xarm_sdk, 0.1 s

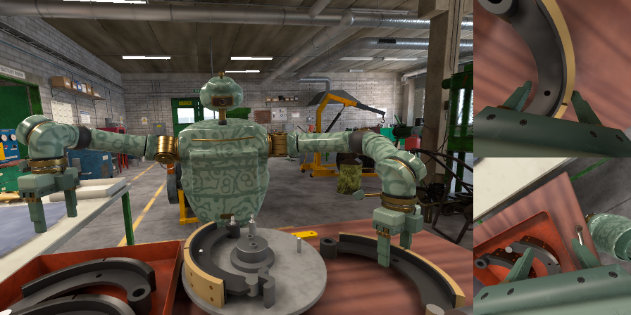R 510 -413 153, -1 -1 -100, -99 14 1, 74. L 571 405 37, -1 1 -100, -40 92 1, 78. Base. Camera 1040 13 358, -99 4 -14, 5 100 -4
right.set_servo_cartesian([510.2, -413.2, 152.9, 179.7, -0.5, -98.2])
right.set_gripper_position(575)
left.set_servo_cartesian([571.1, 405.3, 37.3, 179.6, -0.2, -156.3])
left.set_gripper_position(601)
base.move(0.0, 0.0, 0.0)

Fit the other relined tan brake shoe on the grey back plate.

right.set_servo_cartesian([510.2, -413.3, 152.9, 179.7, -0.5, -98.2])
left.set_servo_cartesian([570.6, 405.6, 19.6, 179.6, -0.1, -156.2])
